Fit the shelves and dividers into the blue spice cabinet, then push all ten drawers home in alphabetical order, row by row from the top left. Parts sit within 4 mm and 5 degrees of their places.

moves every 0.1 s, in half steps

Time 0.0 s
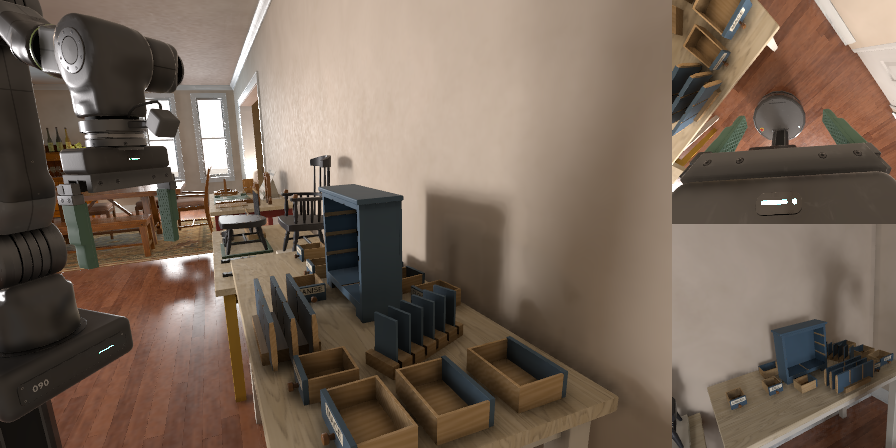C512 R433530364500600500463500407110e363439415

R498498502500500500460
R501502506500496500460
R505506517500490500460
R513514534502480500460
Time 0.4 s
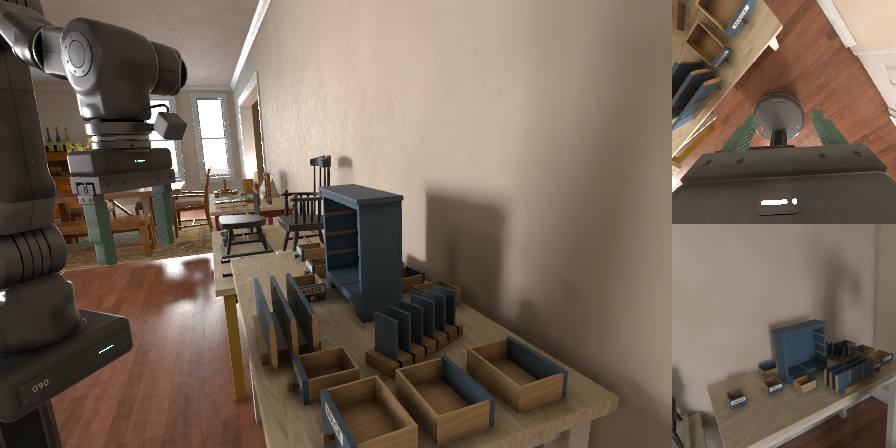C512 R434531367500600500468500405071e363439416

R520522556504466501460
R528532579504452499463
R534538596504442499500
R536542607506434499500
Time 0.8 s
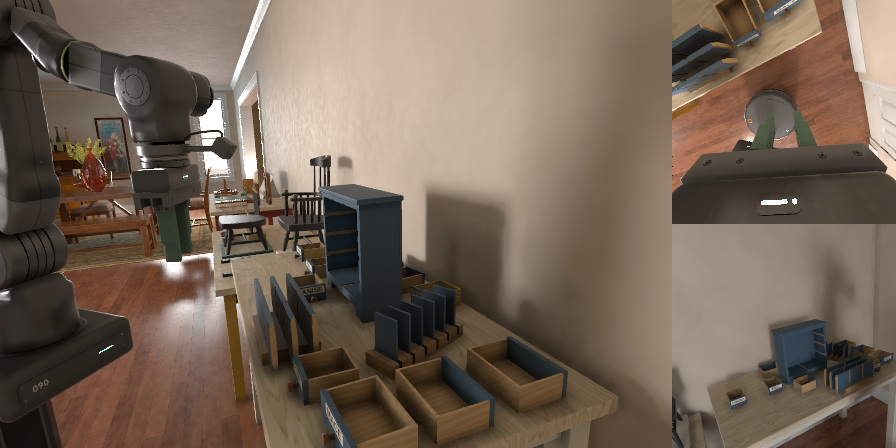C512 R441538384499600503505503400028e365439419

R535544611506432499500
R533546610504432499500
R531544610505432497500
R530544608505430497500
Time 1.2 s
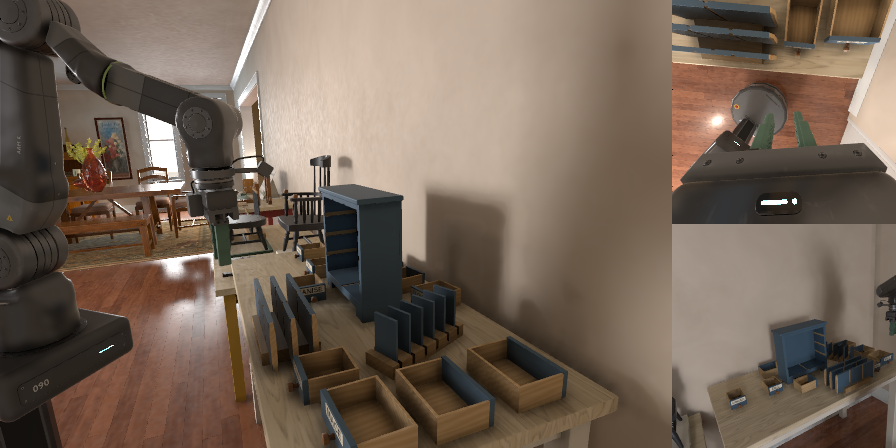C512 R448548408498600505554506416028e372441424

R528544606505430497500
R526546603503432496500
R525546601501432496500
R523544599501432496500
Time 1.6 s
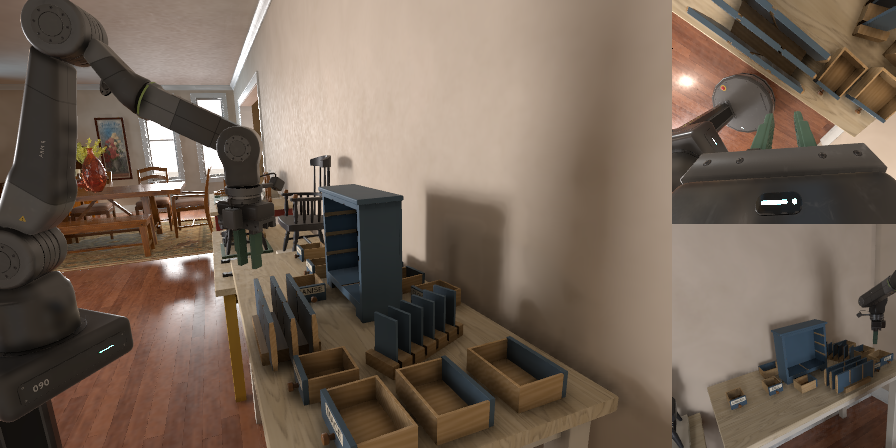C512 R454558430497600505588505454028e380444431

R523544597501432496500
R522548592501432496500
R521550588499432496500
R520550582497436493500
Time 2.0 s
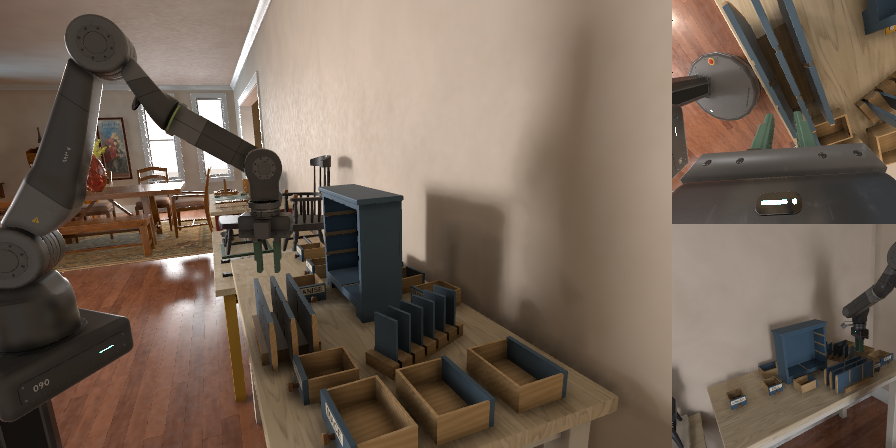C512 R459569450498600502600502502028e389449441

R517548572497442495500
R512548552499454496500
R507550533500470498500
R501542516500486498500
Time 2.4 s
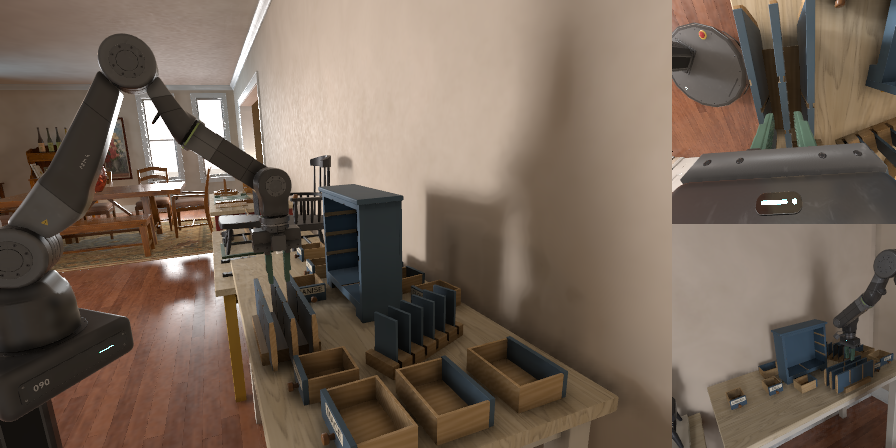C512 R461580461499600500595501532028e396455450

R499528504
R498514498
hold
hold
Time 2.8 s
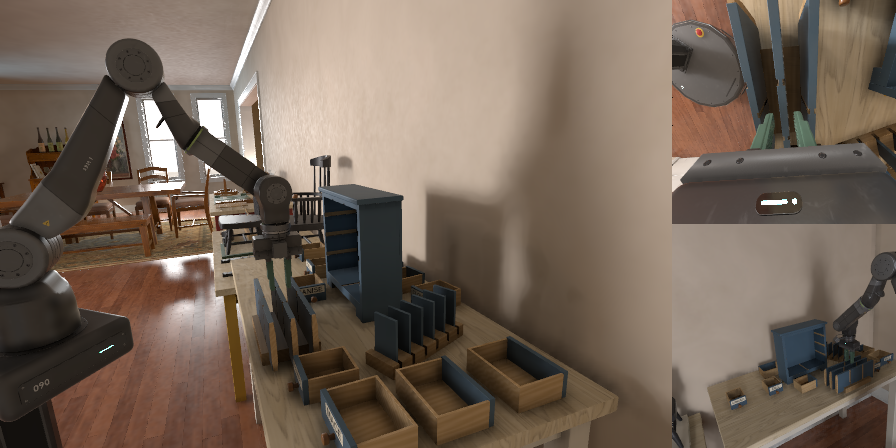C512 R462583461500600500595500532028e398457451

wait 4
R496498499
hold
R496496497
hold
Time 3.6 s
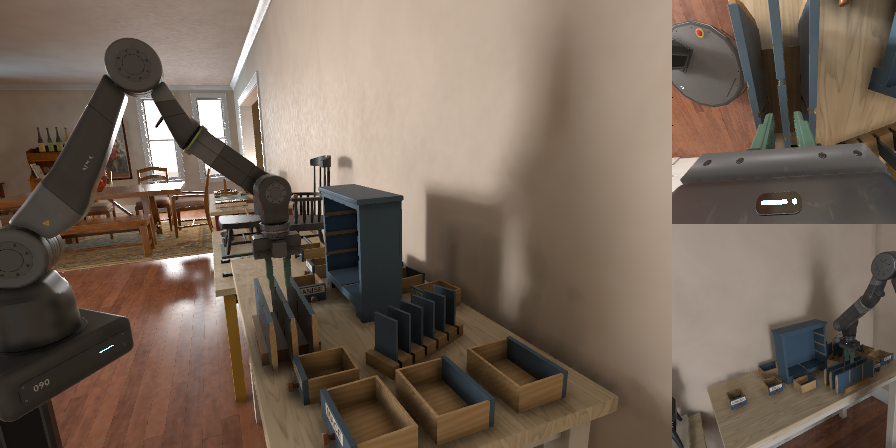C512 R461582461500600500595500532028e398457451

hold
R498500500
R498508500
R498516500
R498530500
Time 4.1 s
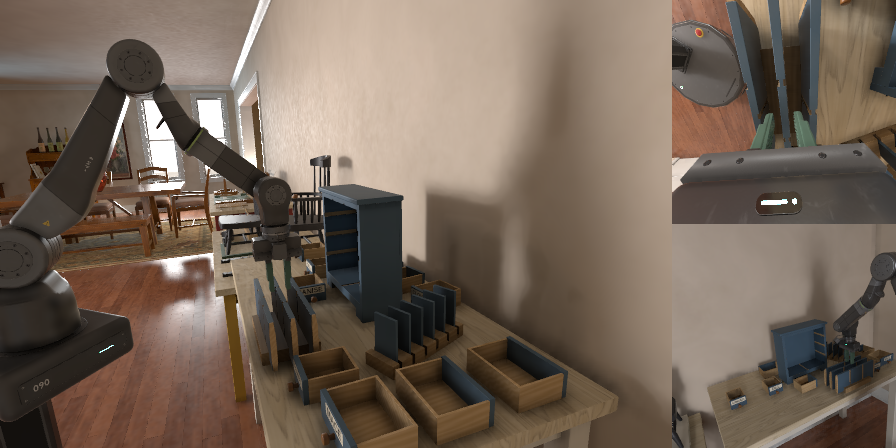C512 R461584461500600500595500532028e399458452

R498542500
R498550500
R498548498
R498536498
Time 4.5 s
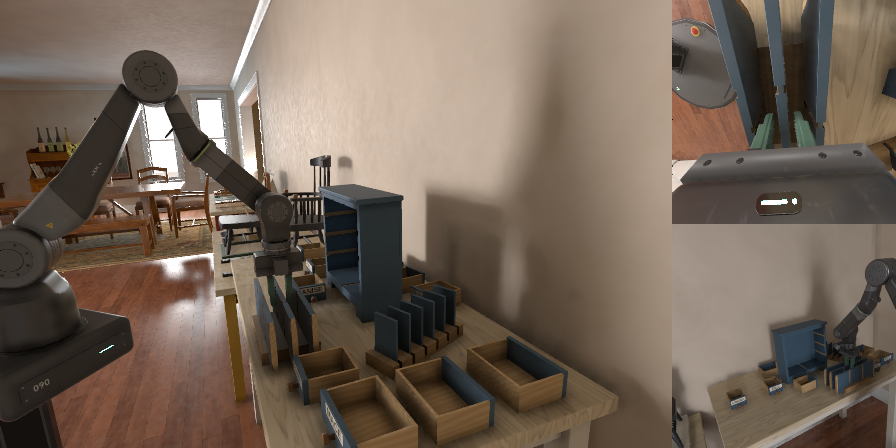C512 R461594461500600500595500532028e405463454

R498520500
R498508500
hold
hold
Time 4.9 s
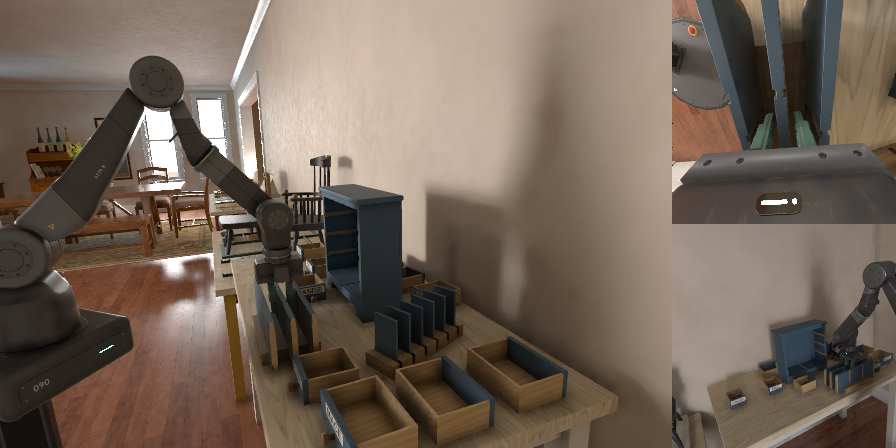C512 R461597461500600500595500532028e406464455

R498498500500500498472
hold
hold
hold
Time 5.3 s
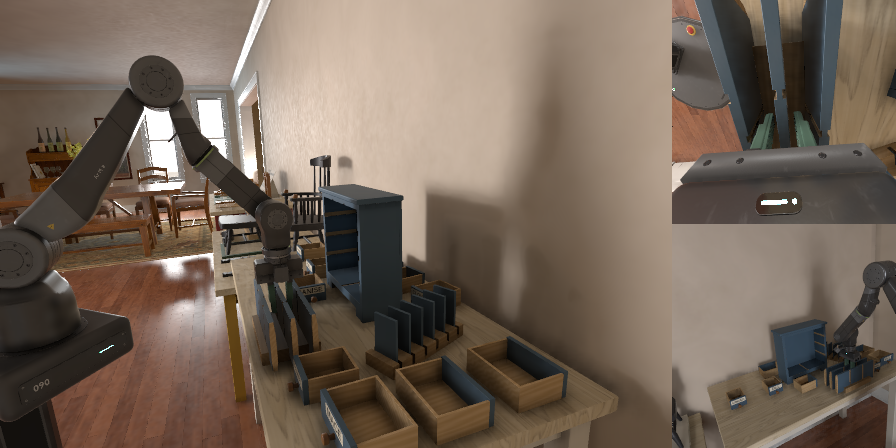C512 R461597461501600500595499532028e406464455

hold
hold
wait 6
R498486498
R498470498
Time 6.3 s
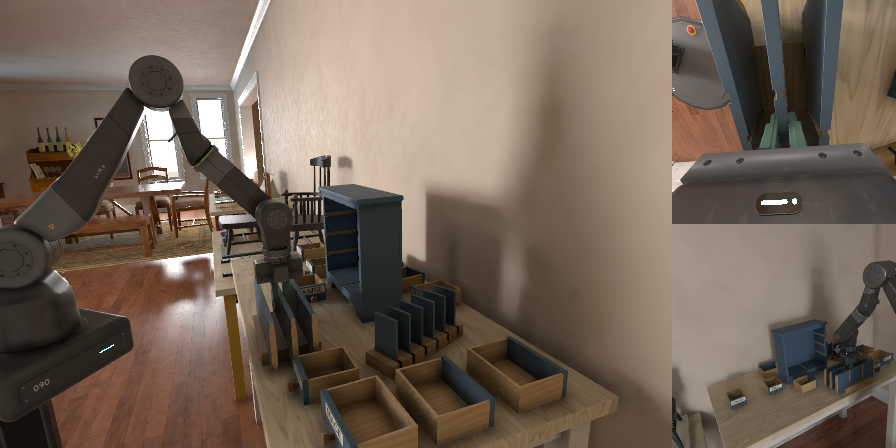C512 R461597461500600500595500532012e406464455

R498446500
R496426501
R486408512505502495500
R472398522508502489500
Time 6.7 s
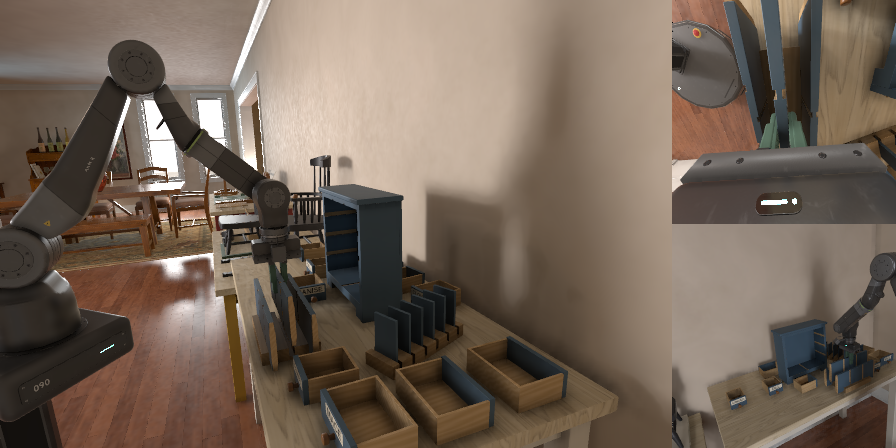C512 R461585461501600501595499532012e397456451

R451390527506490489500
R435390524497472491500
R423402512484454498500
R419418502473442502500
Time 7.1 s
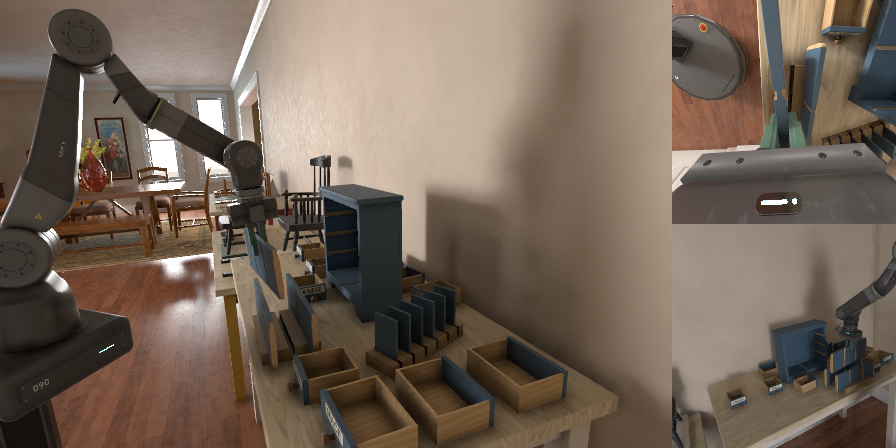C512 R448560466508600500587493549012e374444446

R424432492465438503500
R431438487459440504500
R438444484457448503500
R448448482458456499500
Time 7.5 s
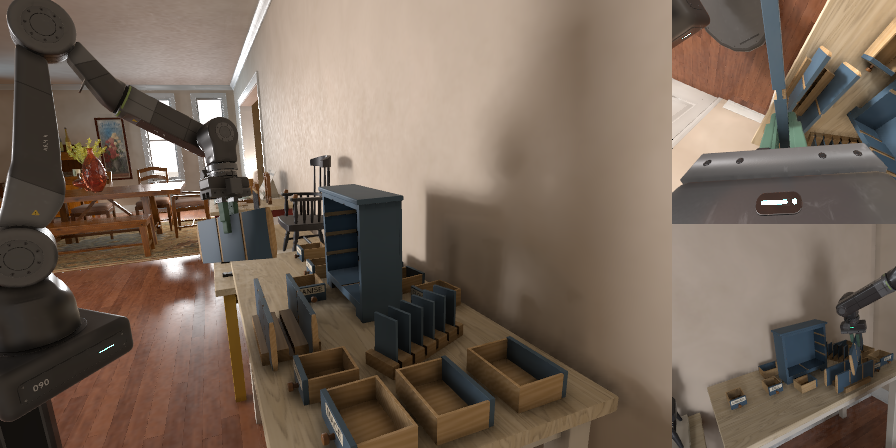C512 R434548465510597479562510578012e359439442

R462456484464464498500
R472466485470474499500
R481476489480482499500
R489484494488490498500
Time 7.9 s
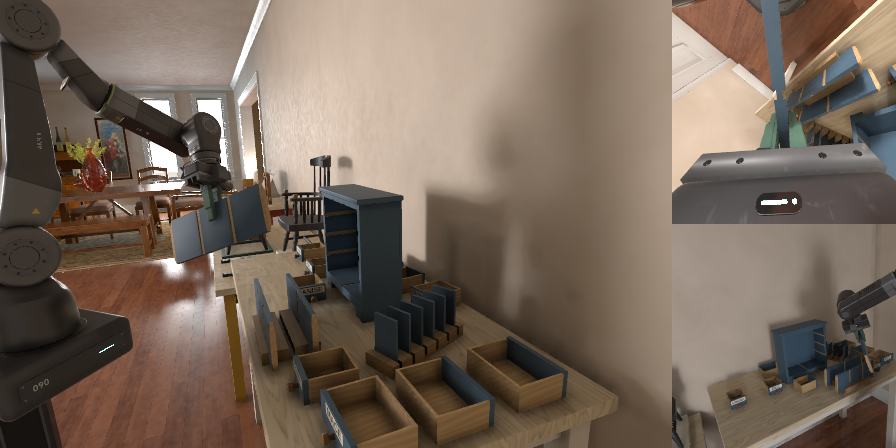C512 R426539462520589458541531586012e353438441

R495492495494496499500
hold
hold
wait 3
R500500498
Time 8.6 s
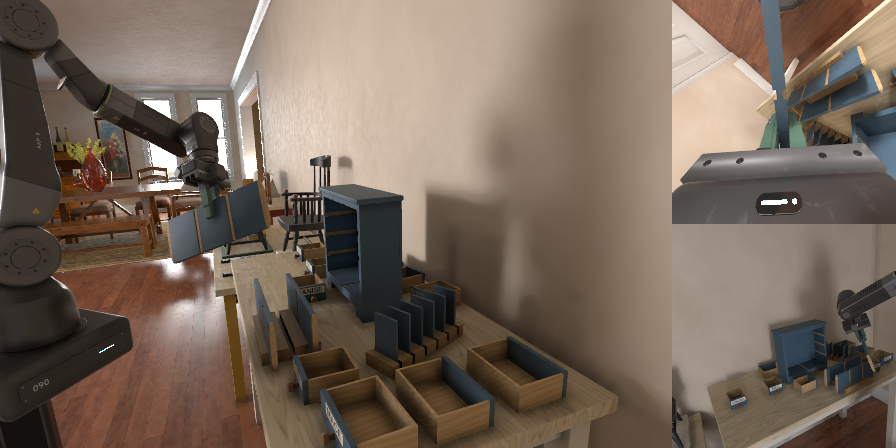C512 R426538461521587456540533585012e352438440

hold
hold
hold
B502499500
B508496500
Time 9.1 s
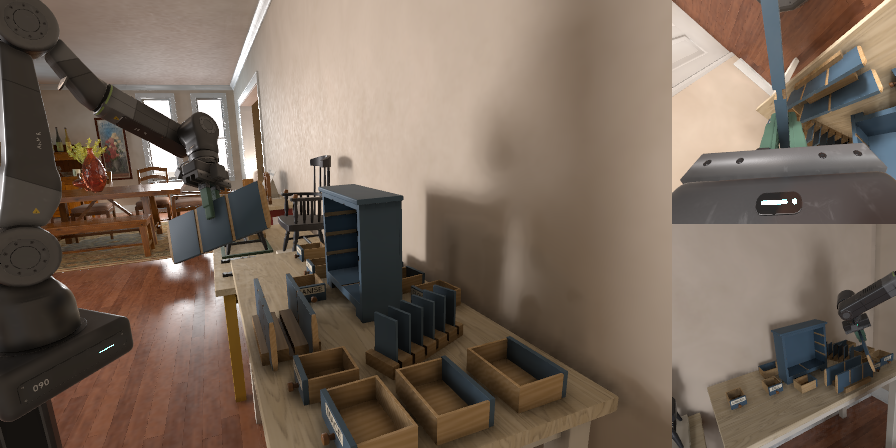C512 R426538461521587456540533585012e353438440

B516492500
B526488500
B534484499
B541481499
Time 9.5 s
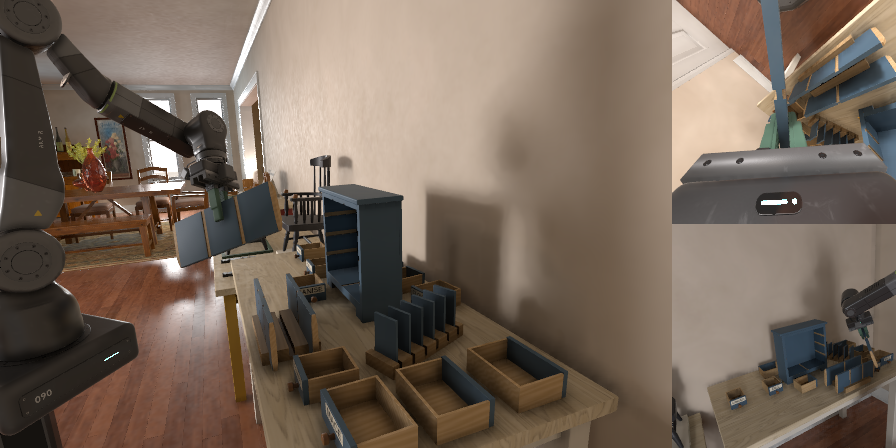C512 R433538453521587456540533585012e360438432

B547478500
B553476500
B558473499
B561472499
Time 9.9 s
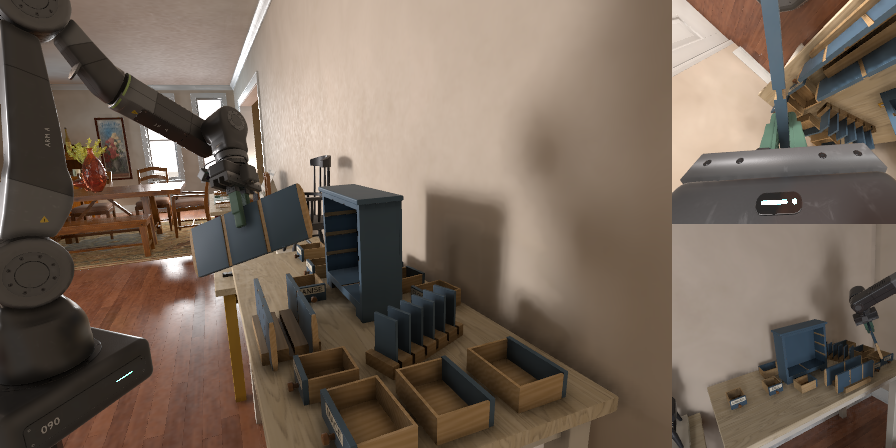C512 R450538435521587456540533585012e377438414

B562471500
B563470500
B562470499
B561472499
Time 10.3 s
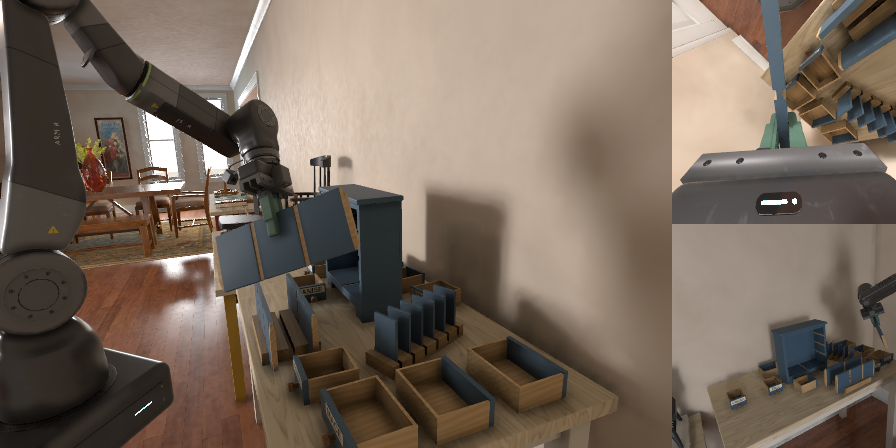C512 R474538410520587456540533585012e397438393

B558473499
B553475500
B548478500
B541481500
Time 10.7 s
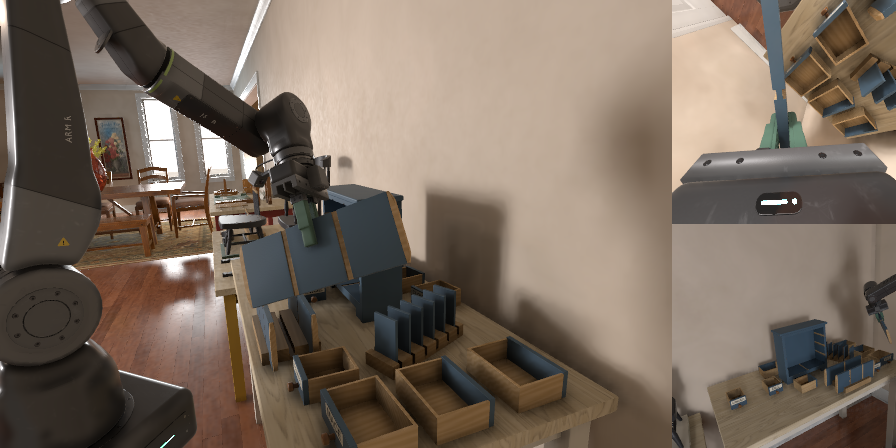C512 R490538392520588456540533585012e415438374

B534484499
B526487499
B518491500
B509496500
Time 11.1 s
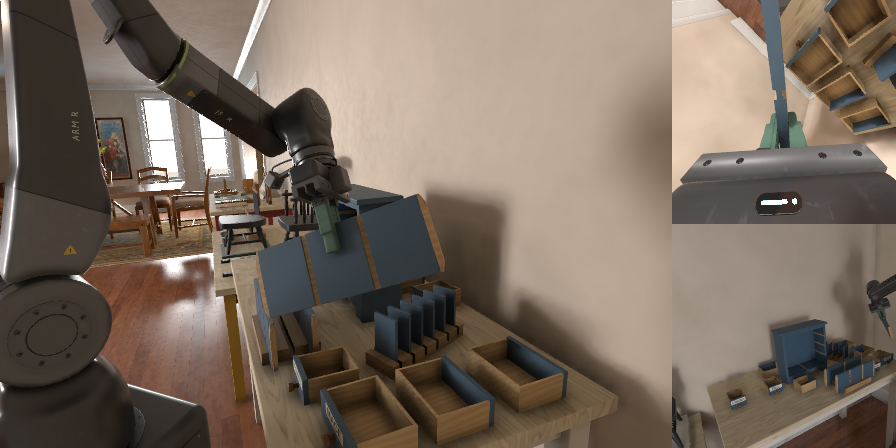C512 R498538384520588456540533585012e424438364

hold
hold
hold
hold
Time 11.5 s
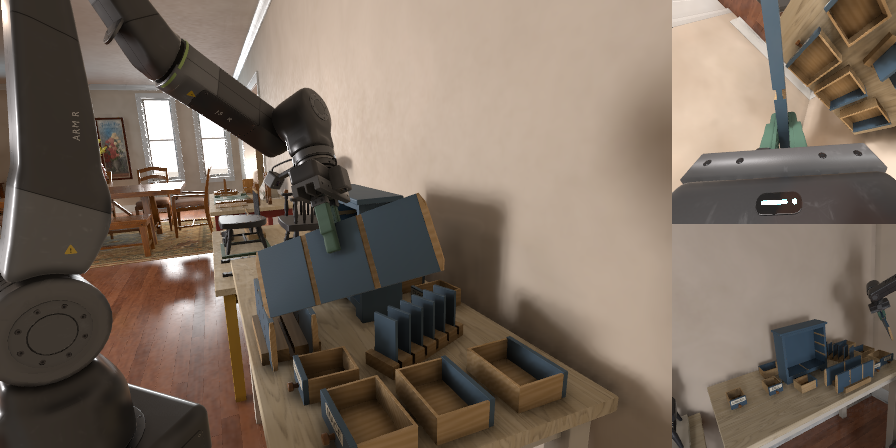C512 R498538384520587456540533585012e424438364

hold
R496498499496494501500
R493498503491488505500
R489498508484478510500
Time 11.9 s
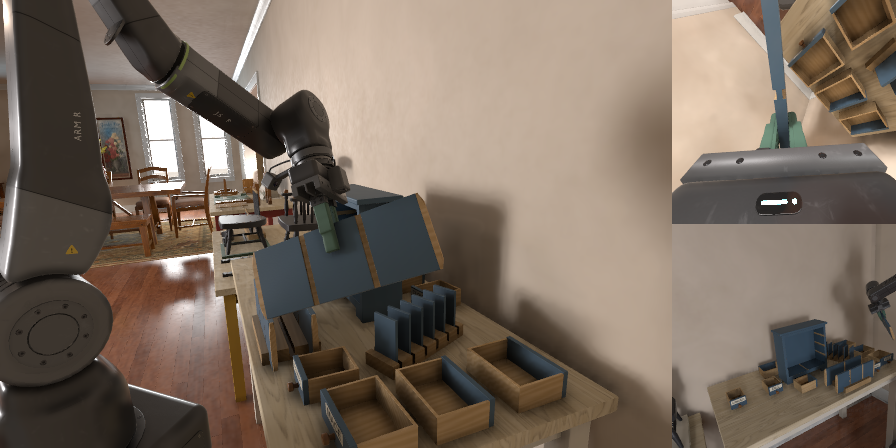C512 R497538385521586453534538586012e424438365

R486496512477468515500
R483494518469456519500
R482492524462450520500
R481492531458448520500
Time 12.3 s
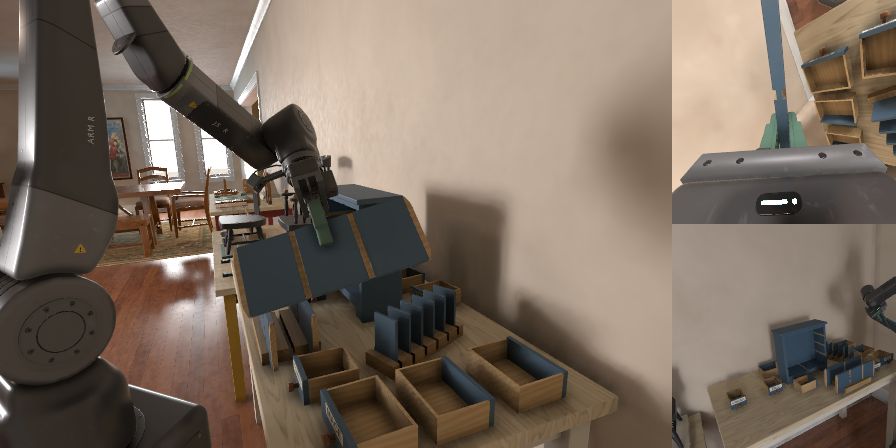C512 R494538389526578443504558581012e426439370

R482490538455448515500
R485488546452448507500
R487486557450450498500
R485484571449452488500
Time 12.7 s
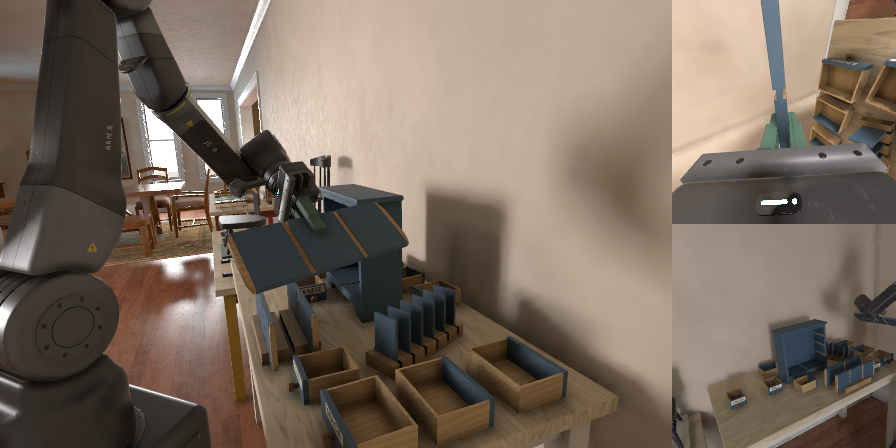C512 R491535401550553432473585546012e426442382

R485484583453454476500
R482484592459454467500
R478484600462454460500
R475484611471454453500
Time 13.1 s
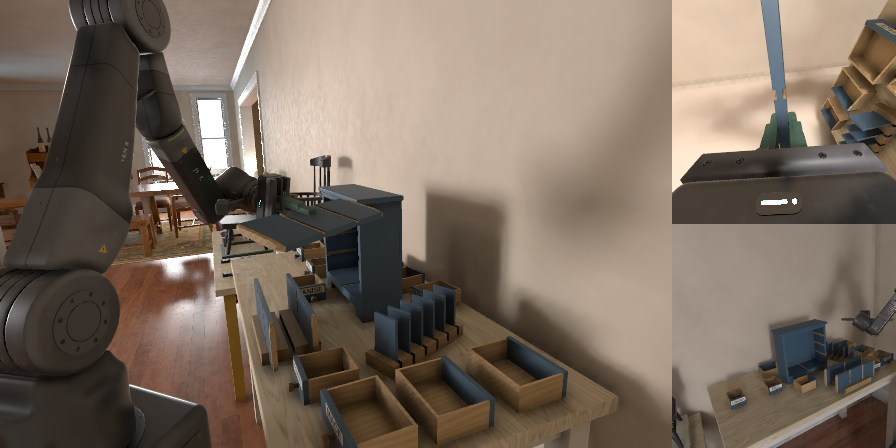C512 R486532422581515444488599509012e422449400

R473488619479454450500
R470496627487452453500
R467508633494448461500
R469520635498448473500
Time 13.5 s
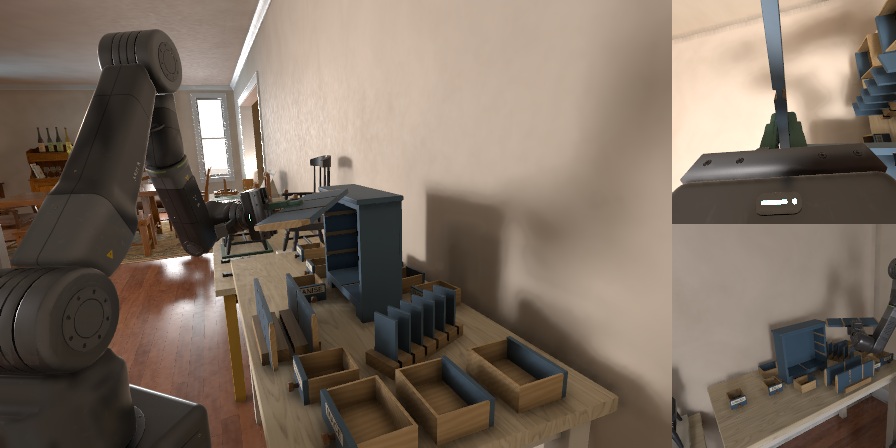C512 R478532451596484477517598503012e418461418

R473532633496450487500
R480544630494456501500
R484554629493458509500
R488560628492462515500
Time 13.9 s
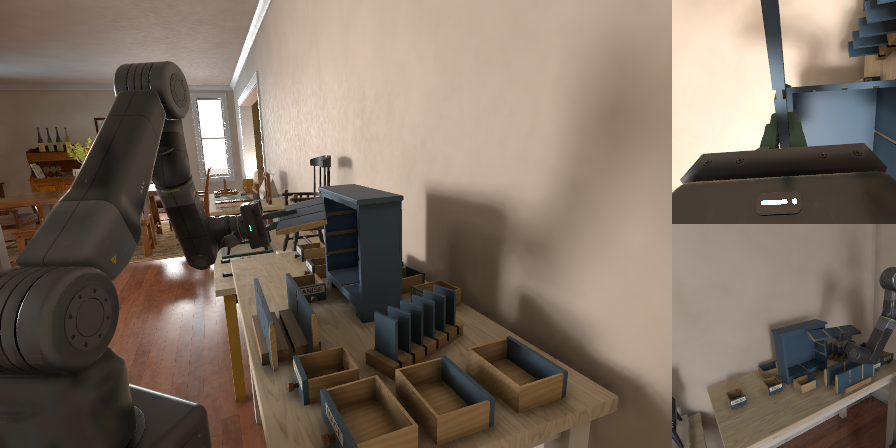C512 R473542479598484510515599503012e416471429

R495562623493464519500
R503556610495470519500
R510546591495476517500
R524530566498484514500
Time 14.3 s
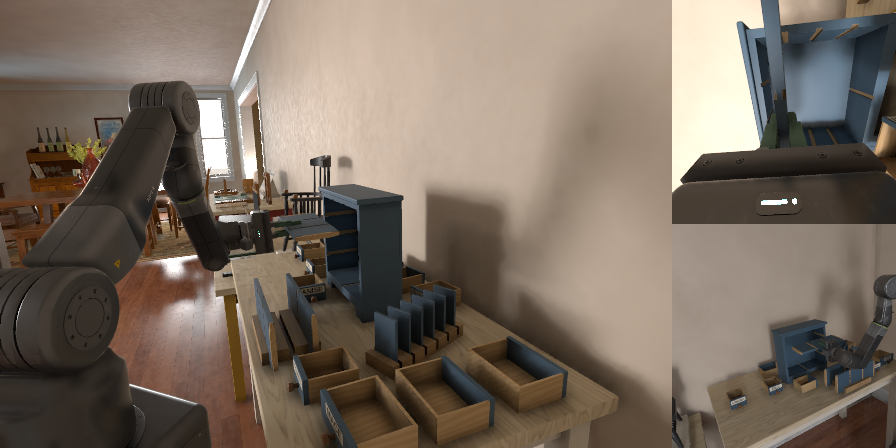C512 R473554502595498530503600500012e418478435

R536516544498490510500
R537504522
R529498507
R518496499
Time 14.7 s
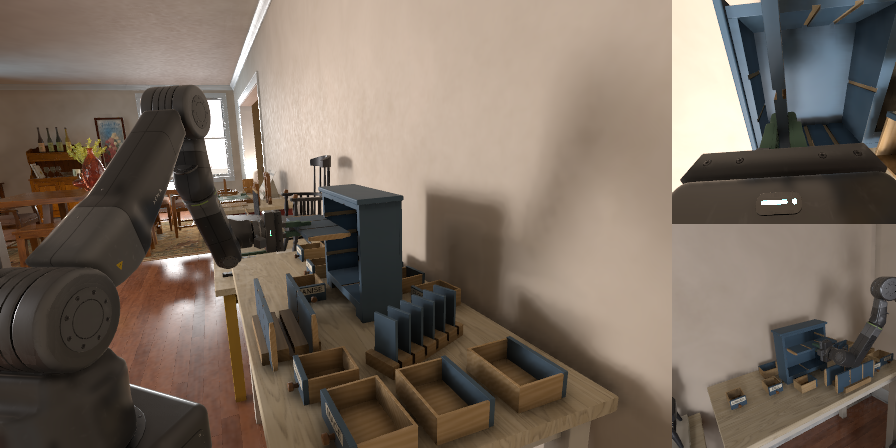C512 R479556507594501533499600499012e422480436

hold
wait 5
R503496496
hold
hold
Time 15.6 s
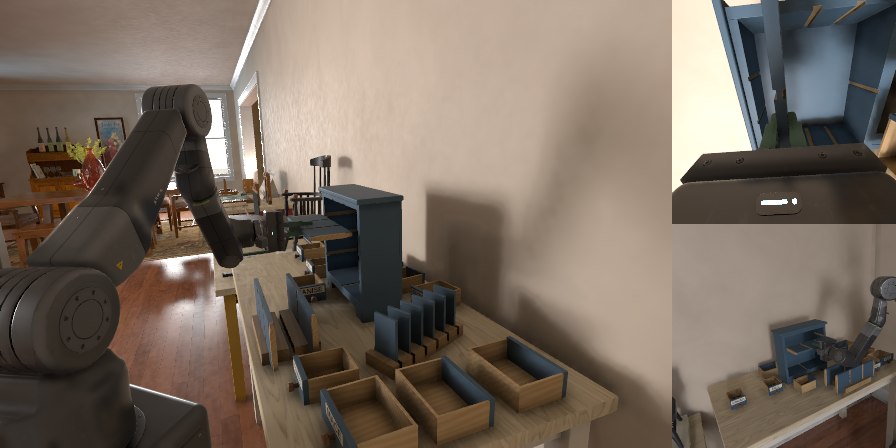C512 R479555507595501533499600500012e423480436

hold
R506498499502500498500
R510496500
R512496500500498498500
R514496500500498498500
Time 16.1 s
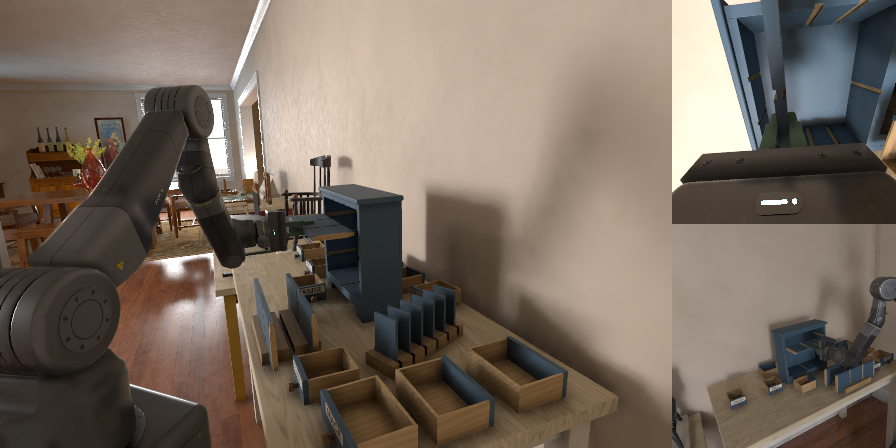C512 R481555507594500533500600500012e424480436

R516496500
R516498502
R518498503
R522498503
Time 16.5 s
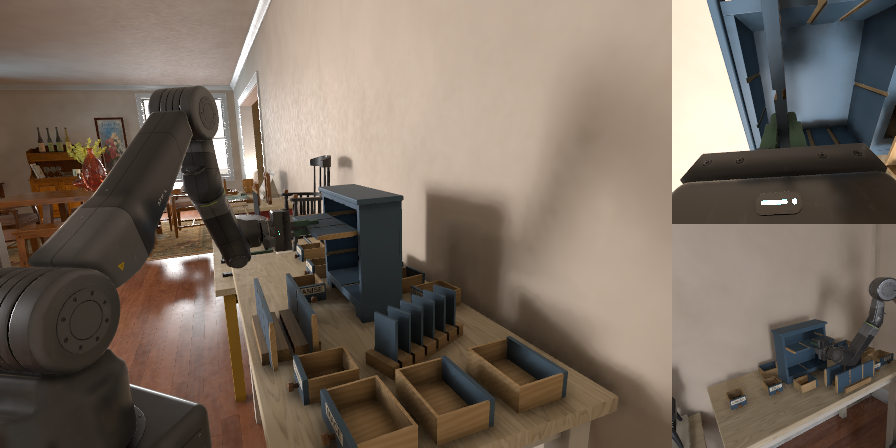C512 R484555508594499533501600500012e427481436

R531496507
R539496510
R548498514
R556498517
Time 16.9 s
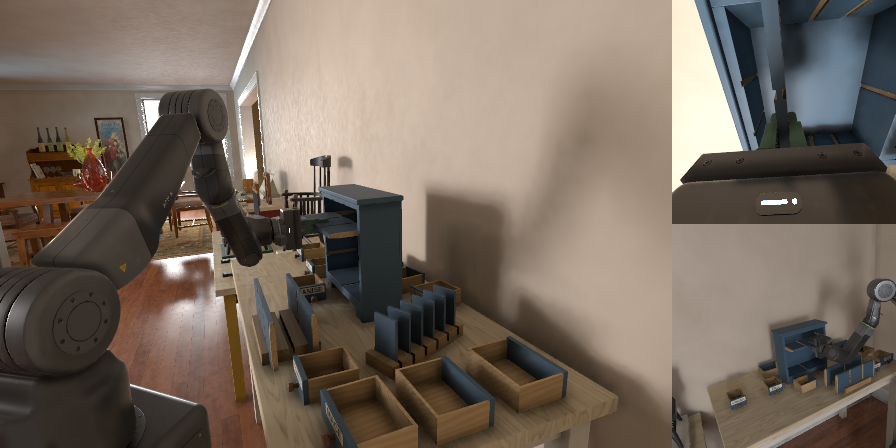C512 R492555511594500533500600500012e432483436

R560498517
R558498515
R552496514
R545498513
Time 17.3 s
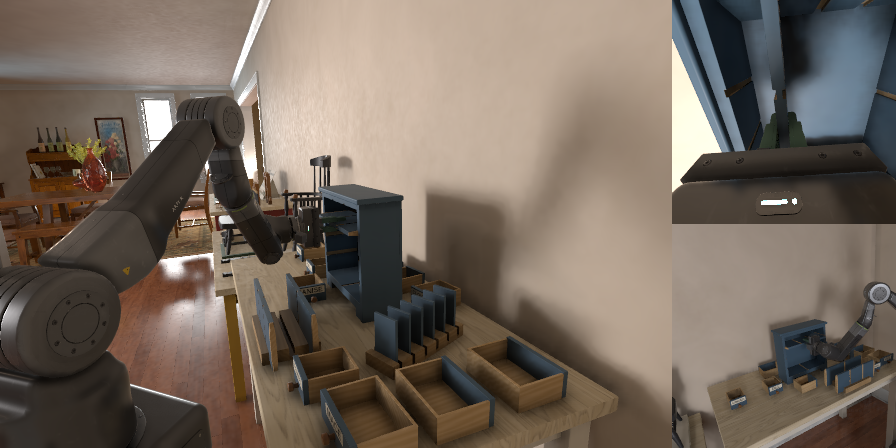C512 R504555515594500533500600500012e439486437

R533498509
R520498503
R508496499
hold
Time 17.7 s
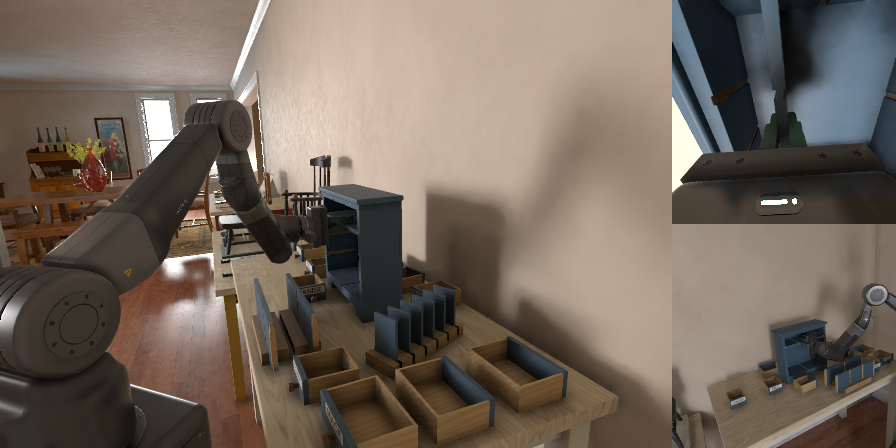C512 R509555517594500533500600500012e442488437

hold
R502498498500500500516
hold
hold
hold
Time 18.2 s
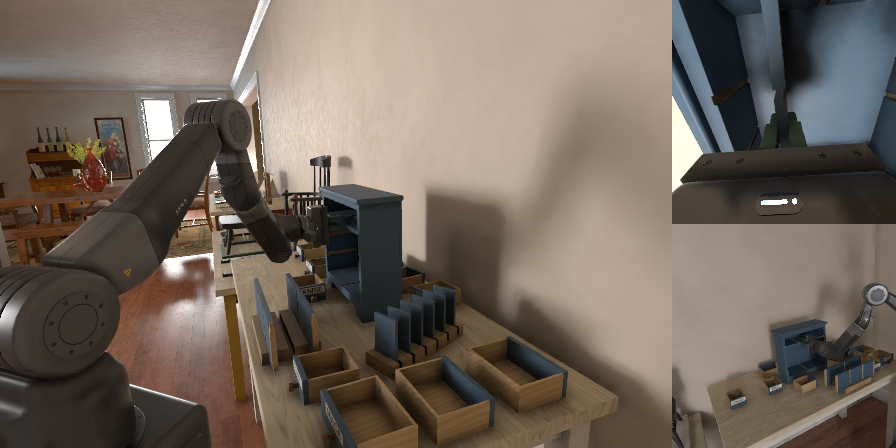C512 R509555517594500533500600500015e442488437

hold
hold
R495500495
R483500491
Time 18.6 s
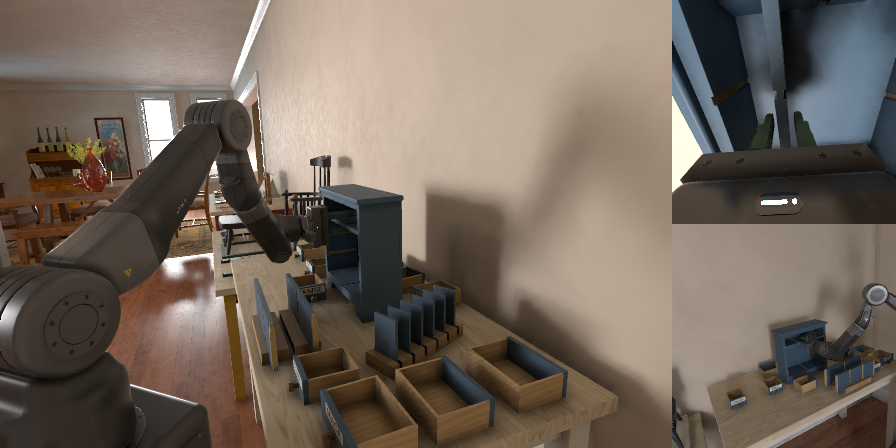C512 R509555516594500533500600500028e442488437

R464498486
R443498479500500498500
R436500472505502505500
R443508463514508516500
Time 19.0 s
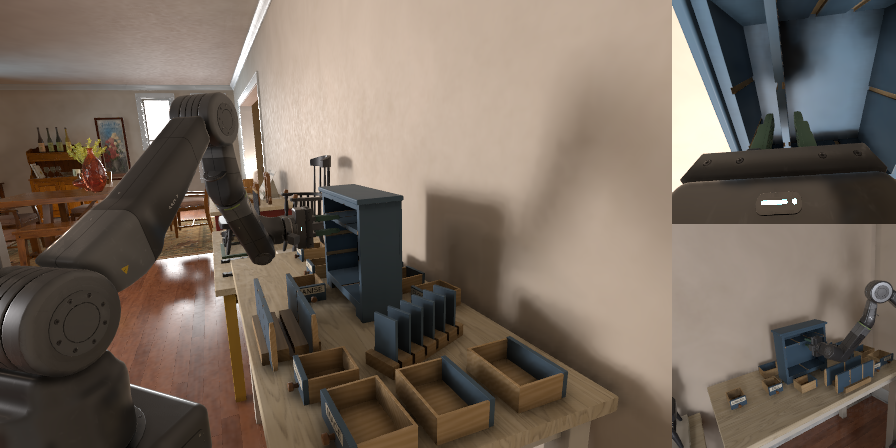C512 R497555512595501533498600503028e435484436

R454516454524516530500
R460526445532522541500
R463530442537528548500
R465530442541530551500
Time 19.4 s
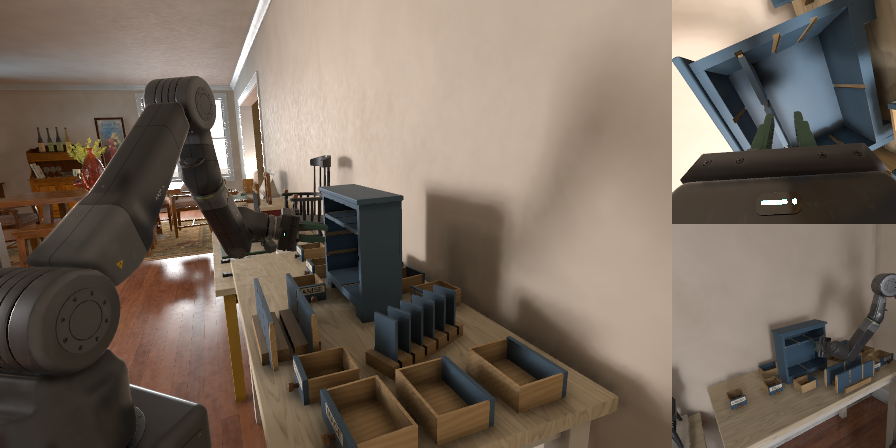C512 R488561501595525520470591529028e426477433

R464528446543532549500
R464526448544536545500
R464526448544538543500
R463524452544540543500
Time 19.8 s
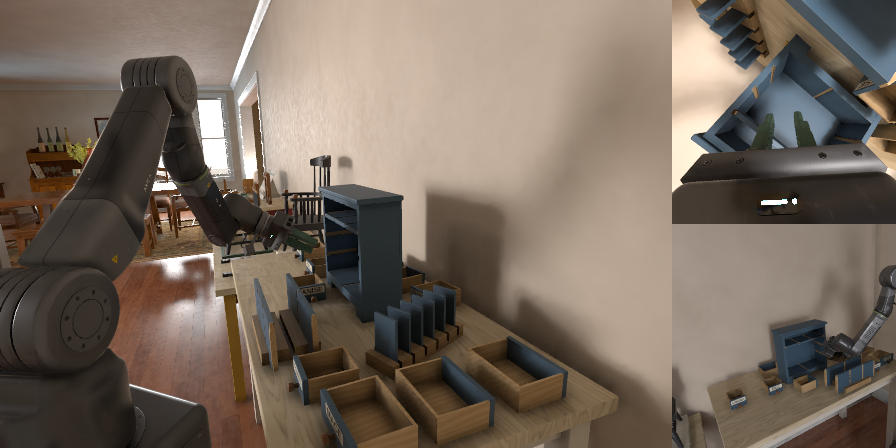C512 R480567490586551508456563565028e421469427

R465520452542542541500
R462516456541546539500
R462514458539548536500
R462512460539550534500
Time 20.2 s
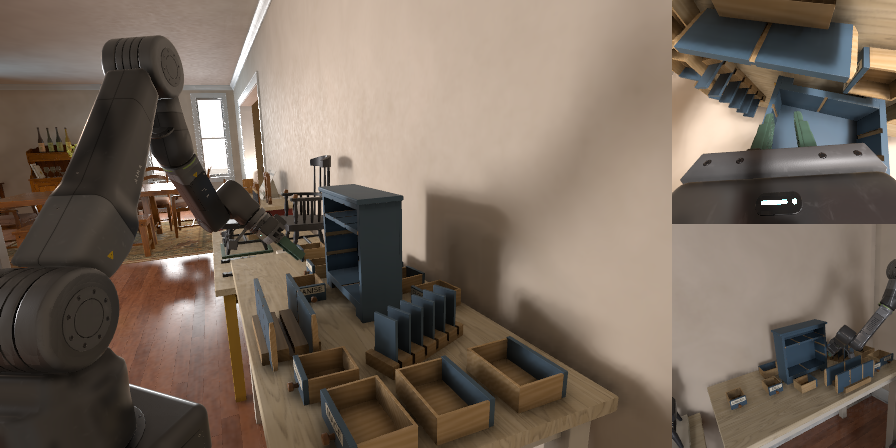C512 R472571481569572501471527592028e418463421

R464510460537552534500
R466508460536554532500
R467508463534556532500
R467506465532556531500
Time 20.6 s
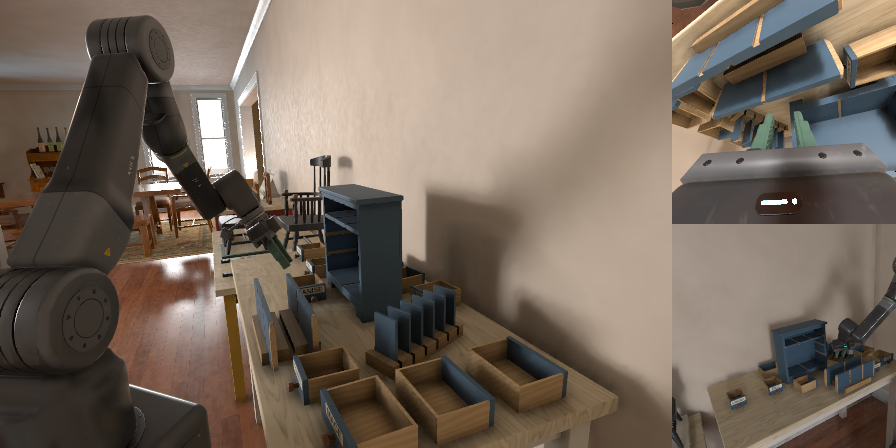C512 R464573473550587498507498600028e417457414

R469504465528558529500
R469502465524560528500
R471502465522562528500
R473502465520562527500
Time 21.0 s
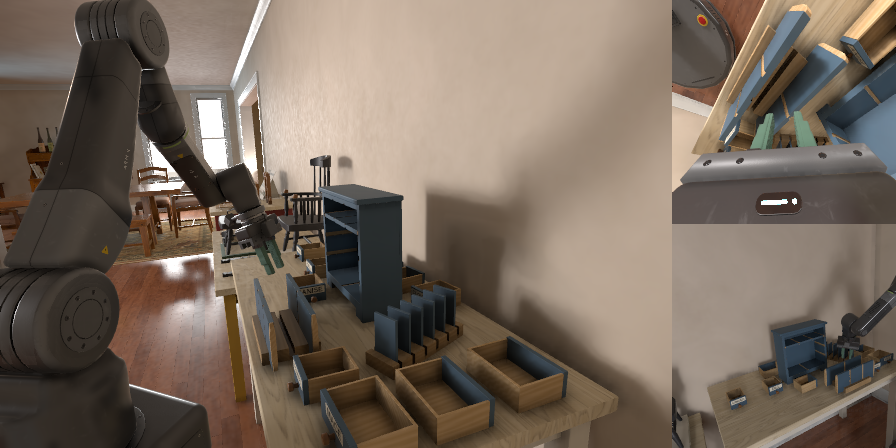C512 R458574466529596497552487585028e418453408

R475504466518564527500
R477504466516564529500
R479506468512560526500
R482508471508556524500
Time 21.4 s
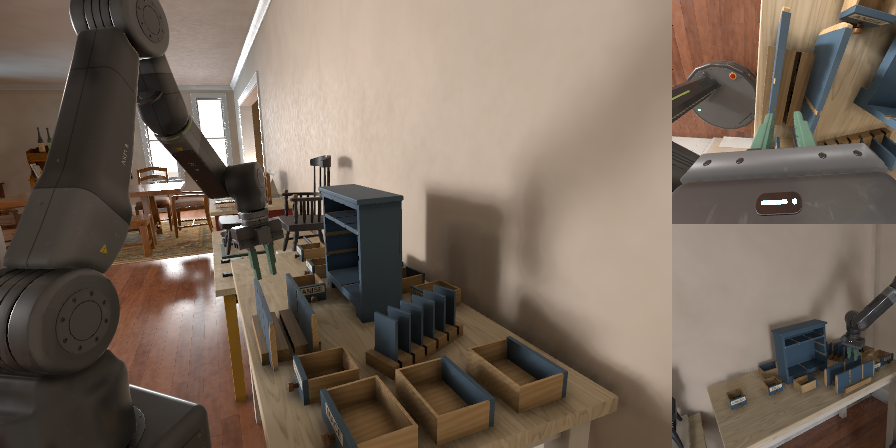C512 R453575460509600499586493551028e420450402

R486516475505546519500
R491524482504534515500
R494528489503520509500
R499524494
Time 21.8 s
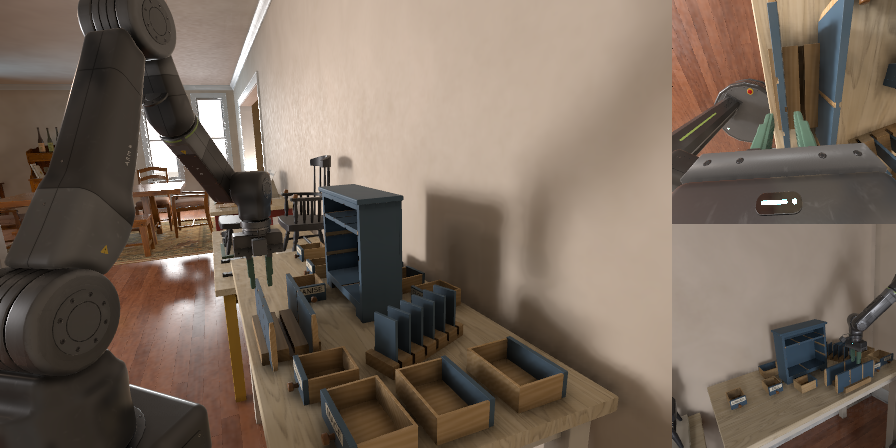C512 R451580457500600500595500531028e423451403

R501516496500498500500
R502508498
hold
R500498498
hold
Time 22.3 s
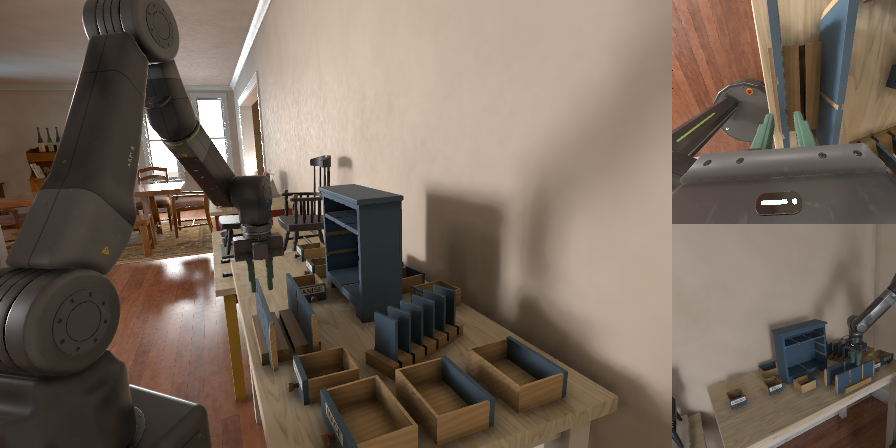C512 R451582457500600500595500532028e423452404

hold
hold
R500506498
R500516498
R498534500
